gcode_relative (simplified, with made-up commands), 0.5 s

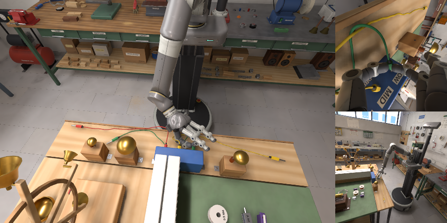R 664 22 63, 57 60 -56, 17 58 80, 6, tips 0 -18 159, 30 95 176, 0 11 159, -30 95 176. Base. Camera 999 -61 760, -60 -6 -80, -8 100 -1

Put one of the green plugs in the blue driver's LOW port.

G91 G1 X0.1 Y6.7 Z-5.6 A0.0 B0.0 C0.0 S9.5
M100 (thumb) 0.0 -11.9 6.9
M100 (index) 0.0 28.1 -17.2
M100 (middle) 0.0 22.5 11.3
M100 (ring) 0.0 28.0 -17.5
